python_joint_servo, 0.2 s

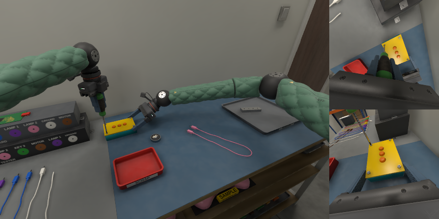R joints 93 34 -102 86 -33 33 -64, 912 25 33, 13 87 -47, 99 -15 0, 100. L joints 109 33 -99 83 105 -93 90, 887 154 181, 0 0 -100, 66 -75 0, 29. Torso joints 456. Base. Camera 267 210 487, 74 -44 -51, -53 -85 -4
right.servo_j([1.629, 0.597, -1.782, 1.501, -0.582, 0.583, -1.112])
right.gripper.move(0.100)
left.servo_j([1.906, 0.574, -1.725, 1.442, 1.833, -1.628, 1.570])
left.gripper.move(0.029)
torso.move(0.456)
base.move(0.000, 0.000, 0.000)

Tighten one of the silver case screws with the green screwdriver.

right.servo_j([1.628, 0.596, -1.781, 1.501, -0.582, 0.582, -1.113])
right.gripper.move(0.088)
left.servo_j([1.880, 0.584, -1.686, 1.447, 1.811, -1.651, 1.079])
left.gripper.move(0.010)
